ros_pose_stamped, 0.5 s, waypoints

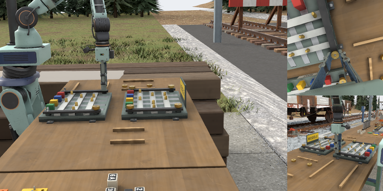R 414 -189 60, -1 -1 -100, 0 100 -1, 28. Base. Camera 574 -1971 439, 1 97 -24, 100 -2 -2
pose: {position: {x: 0.4138, y: -0.1892, z: 0.0602}, orientation: {x: -0.001, y: -1.000, z: 0.005, w: 0.003}}
gripper: {position: 0.0281}
base: {forward: 0.0000, left: 0.0000, turn_left: 0.000}

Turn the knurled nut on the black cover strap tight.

pose: {position: {x: 0.4139, y: -0.1892, z: 0.0602}, orientation: {x: -0.001, y: -1.000, z: 0.005, w: 0.003}}
gripper: {position: 0.0431}
base: {forward: 0.0001, left: 0.0000, turn_left: 0.000}
